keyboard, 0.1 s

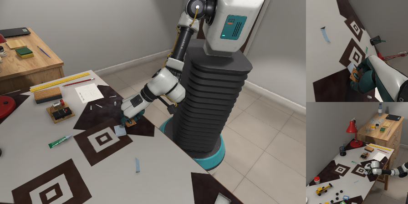R -55 501 498, -18 95 27, -84 0 -55, 20, tips 15 22 124, 15 72 125, 6 44 68, -10 41 60, -22 40 55. Camera 547, 5 62 78, 100 -7 0

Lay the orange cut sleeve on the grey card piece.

> a11 f5 s2 e3 x15
